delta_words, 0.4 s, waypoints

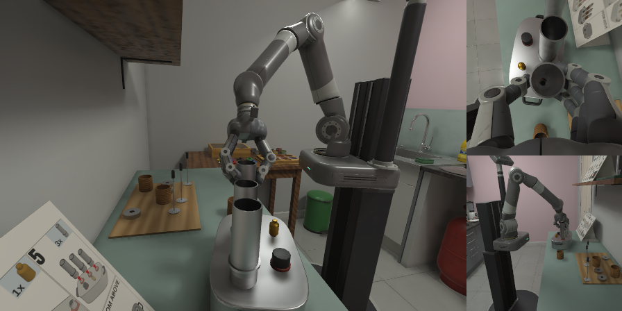R 42 185 539, 0 83 -56, -100 -4 -5, 46, tips 0 -34 175, 30 27 177, 0 35 178, -30 27 177. Base. Camera 419, 1 24 97, 100 -4 0

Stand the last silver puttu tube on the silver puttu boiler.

R down 6 away 1 tipaway 0 close 15t500509498i500499500m500488498r500499500 B500500500
